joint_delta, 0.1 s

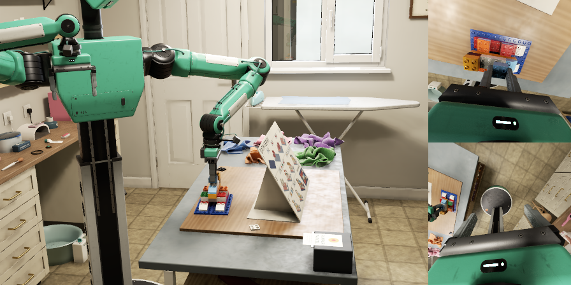R joints 111 41 -84 126 -65 96 -93, 404 -130 1347, 0 0 -100, 0 -100 0, 110. L joints 46 79 -85 132 57 -67 -62, 330 355 969, 0 -1 -100, 86 -51 1, 31. Torso joints 832. Base. Camera 1979 -308 1604, -89 36 -27, 39 92 -3

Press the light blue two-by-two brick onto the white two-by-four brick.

R500500500500500500501500 L499500499500499501500490 B500500500
